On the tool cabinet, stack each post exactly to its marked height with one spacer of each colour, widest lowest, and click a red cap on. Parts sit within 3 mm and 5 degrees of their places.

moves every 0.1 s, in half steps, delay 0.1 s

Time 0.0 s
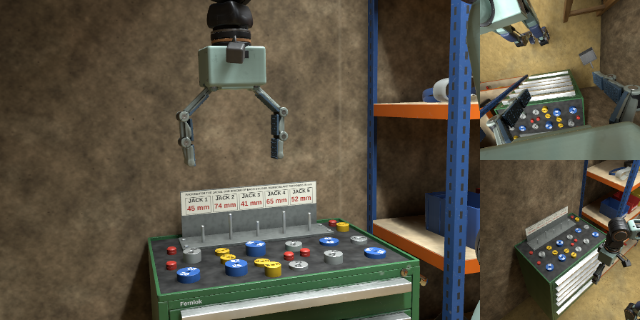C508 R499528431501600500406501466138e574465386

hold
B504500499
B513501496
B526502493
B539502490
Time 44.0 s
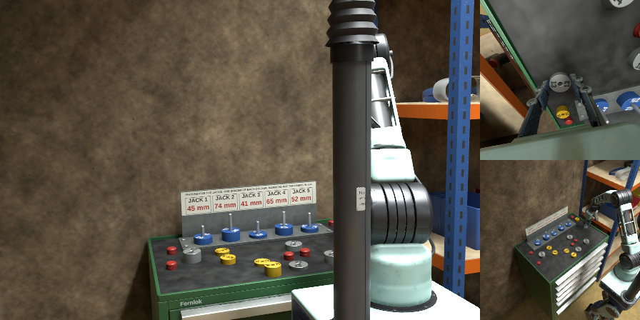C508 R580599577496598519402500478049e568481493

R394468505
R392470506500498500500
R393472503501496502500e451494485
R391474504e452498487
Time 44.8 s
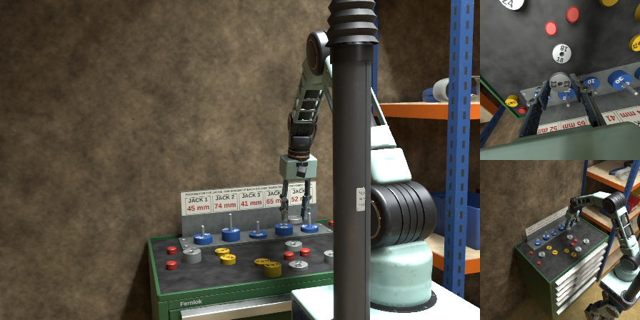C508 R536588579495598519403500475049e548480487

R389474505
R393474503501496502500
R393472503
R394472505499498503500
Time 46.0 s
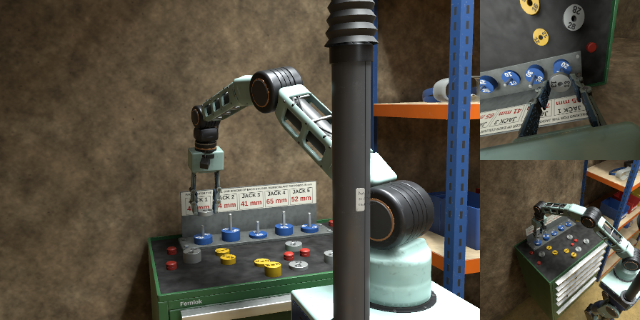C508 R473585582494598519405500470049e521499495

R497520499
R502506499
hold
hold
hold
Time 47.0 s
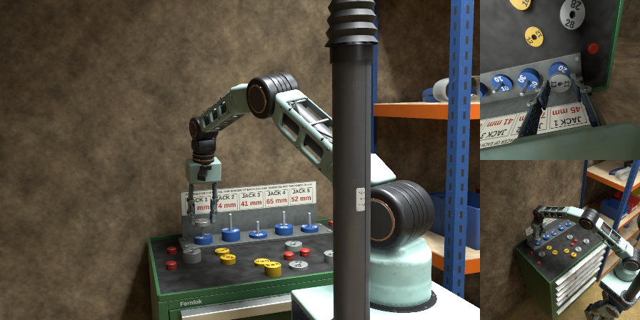C508 R472592583494598519405500470049e520501496

R500538500
R500534500
R500522500500500500513
R500508500
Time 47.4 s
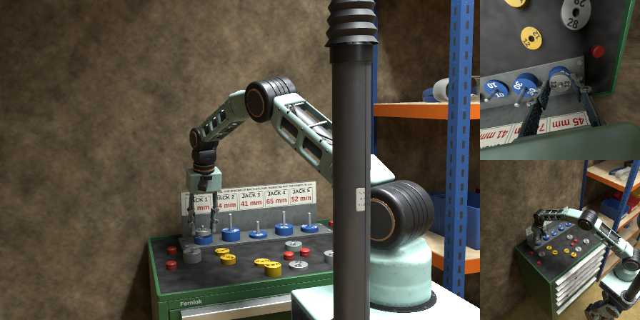C508 R472599583494598519405500470049e519503497

hold
hold
hold
hold
R506480494
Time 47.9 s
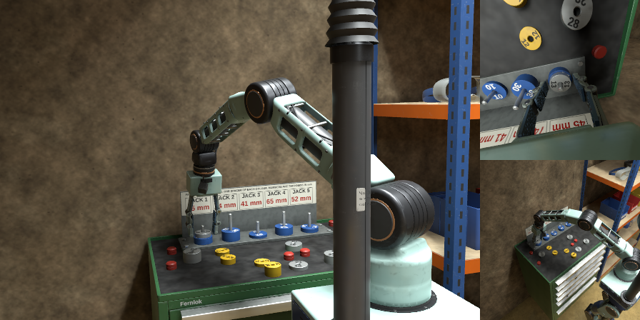C508 R472599583494598519405500470062e519503497

R517458486
R545452469
R572468452500502500500
R587484446
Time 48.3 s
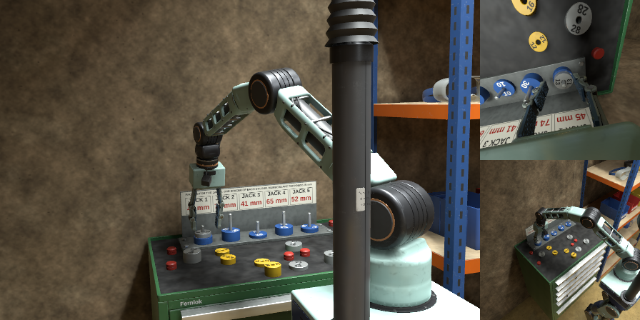C508 R479592578494598519405500470062e525492490

R594498447499504498500
R599508451499504498500
R601512459499504498500
R601510468497504499500
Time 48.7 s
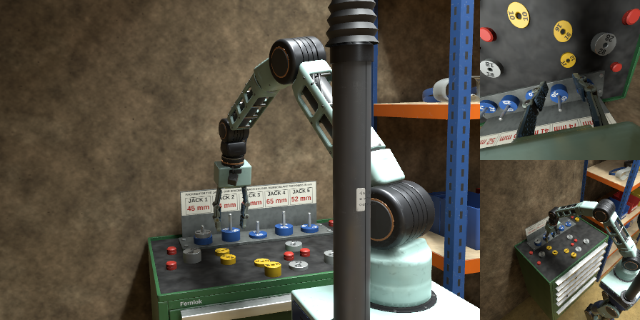C508 R499592567494598520404500472062e536480481

R603512476497506499500
R604512487499506498500e535482488
R606512499499506498500e532488496
R602514513
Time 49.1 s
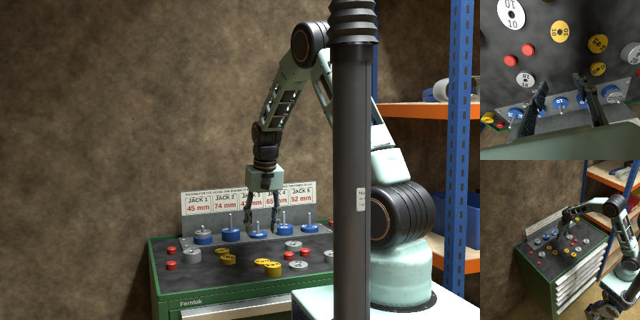C508 R521594562495598520403500476062e545475478

R594518522499504498500
R566522521
R534522513
R513514507
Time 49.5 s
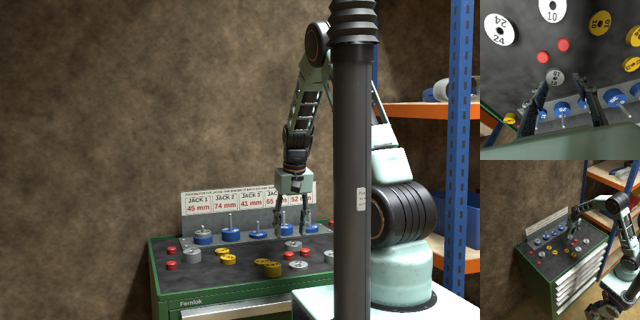C508 R539598566495598519402500478062e550477483

hold
hold
hold
R498518501
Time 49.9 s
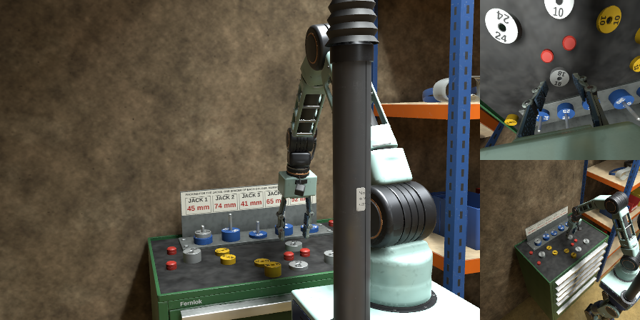C508 R540599566496598519402500478062e550477483

R498534501
R500534500
R502524499
R500512500
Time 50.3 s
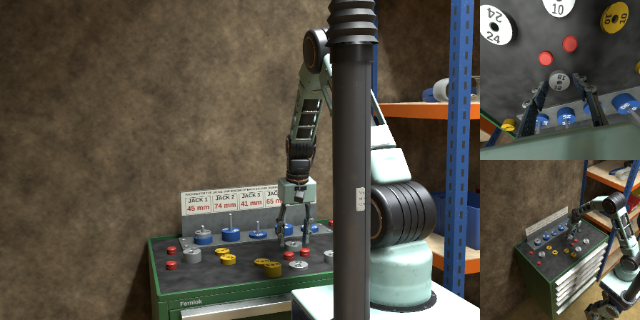C508 R539606566496598519402500478062e549479487

hold
hold
R499500498500500500476
hold
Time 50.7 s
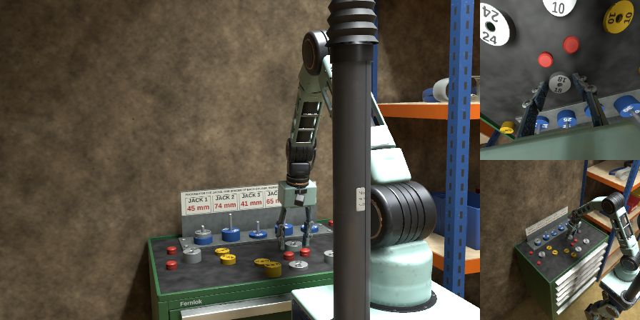C508 R539606567496598519402500478062e549479487

hold
hold
hold
hold
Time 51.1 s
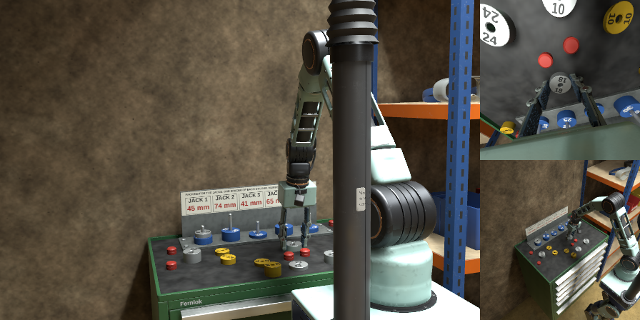C508 R539606566496598519402500478049e549479487

hold
hold
R496478500
R485456501
R463438506501498502500
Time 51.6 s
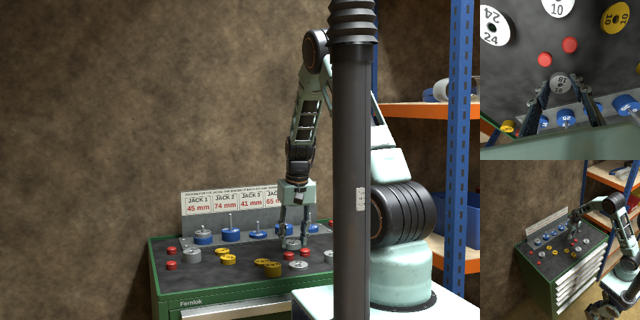C508 R538602567496598519402500478049e549478484

R439436510500496500500
R423442517500494500500
R416452525500492500500
R413456533501490502500
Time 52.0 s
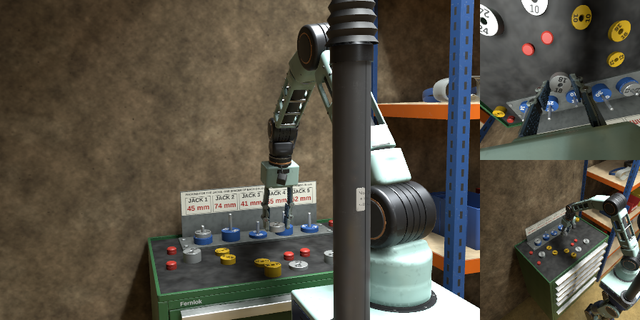C508 R523590570495598519403500474049e544478482

R414458539501490502500
R416460543501492502500
R418462546501494502500
R424470548503494501500
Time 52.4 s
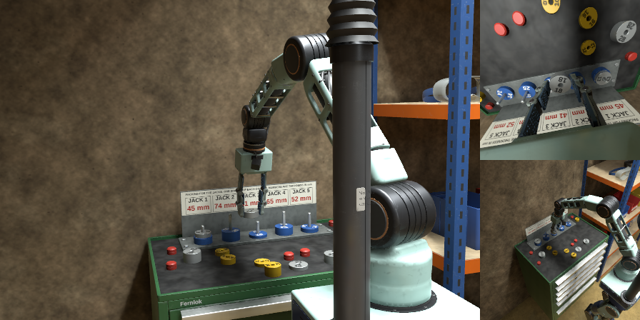C508 R505581579494598518405500468049e537484488

R433478548
R452494537501498502500
R471506522501498502500
R490508510
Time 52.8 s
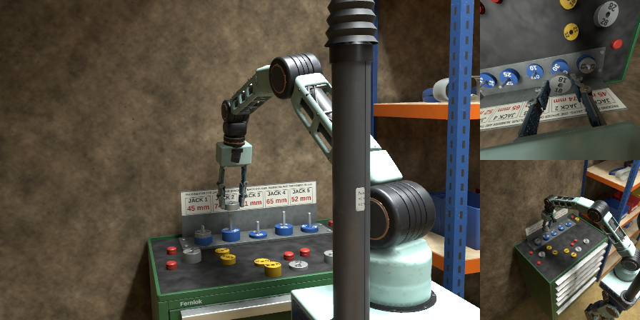C508 R494580587493598518406500466049e532492495

hold
hold
hold
R500508500
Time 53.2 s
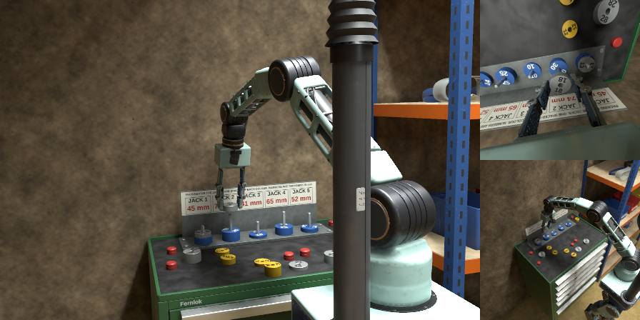C508 R493580588493598519406500466049e532492495

R500520500
R500530500
R500534500
R502546499
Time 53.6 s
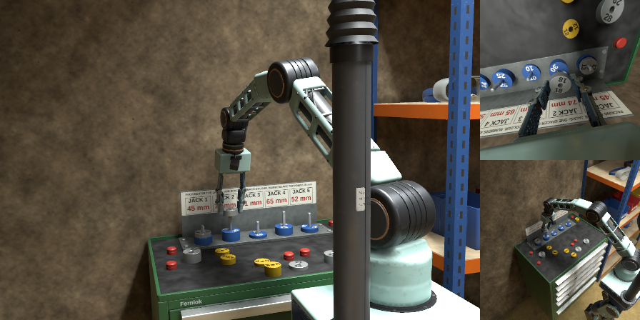C508 R493586588493598519406500466049e531494496

R500554500
R500546500
R500532500500500500513
R500514500
